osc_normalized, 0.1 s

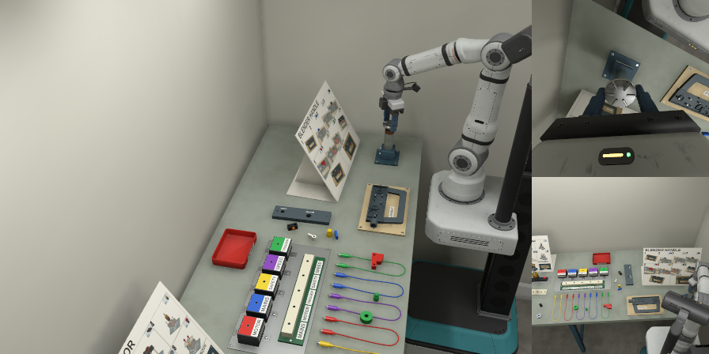R 350 -102 156, 0 0 -100, -51 86 0, 55. Base. Camera 202 1760 1269, 27 -76 -59, -95 -30 -5

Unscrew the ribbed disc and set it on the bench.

[0.000, -0.004, 0.000, 0.000, 0.001, 0.315, 0.18, 0.000, 0.000, 0.000]
